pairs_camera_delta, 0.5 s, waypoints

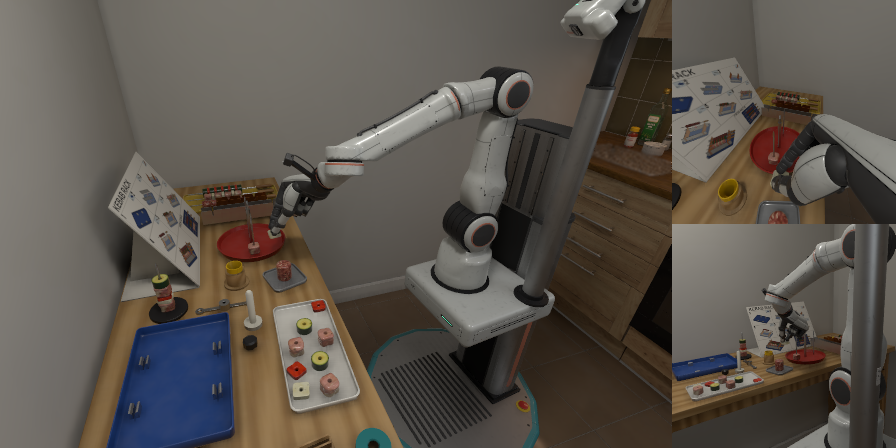R -165 4 990, -50 83 27, -30 -46 84, 0, tips 21 52 177, 23 79 179, 9 64 90, -15 60 80, -31 59 73. Base. Camera 1481, 0 -87 -48

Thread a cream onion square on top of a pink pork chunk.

position x=-42 y=-77 z=+58 rotation rx=+0.0 ry=-1.4 rz=-0.1 thumb thumb_x=+2 thumb_y=+13 thumb_z=-4 index index_x=+2 index_y=-12 index_z=-4 middle middle_x=+0 middle_y=+0 middle_z=-1 ring ring_x=+0 ring_y=+0 ring_z=+0 little little_x=+1 little_y=+0 little_z=+0 | base forward=+0 left=+0 turn_left=+0.0
